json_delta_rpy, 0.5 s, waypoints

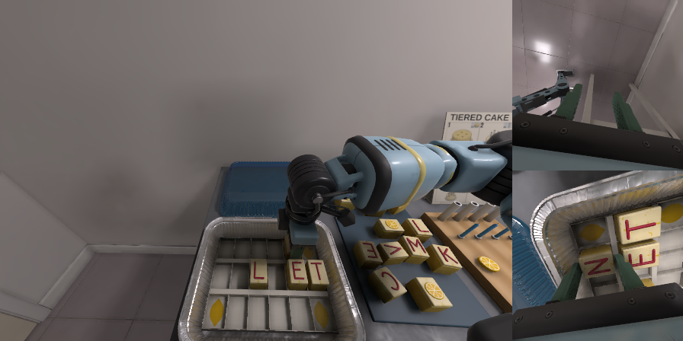R 422 -147 49, 1 0 -100, -98 20 -1, 55. L 354 382 159, 1 -1 -100, 98 -19 1, 50. Base. Head -10 38. Camera 221 -16 454, 77 -14 -62, -18 -98 0

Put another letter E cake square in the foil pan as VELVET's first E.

{"right": {"position": {"x": 10.7, "y": -55.7, "z": 48.7}, "rotation": {"roll": 0.0, "pitch": -0.1, "yaw": -3.1}, "grip": 0.55}, "left": {"position": {"x": -0.4, "y": 0.2, "z": -0.1}}}
